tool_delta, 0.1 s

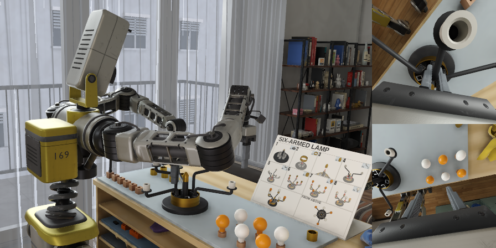R 167 346 1229, 0 100 0, 64 0 -77, 60. L -29 502 1501, 0 100 0, 35 0 94, 11. Base. Camera 613, 1 18 98, 100 -3 0

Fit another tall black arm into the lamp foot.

R500500500 L500500500500500500511 B500500500
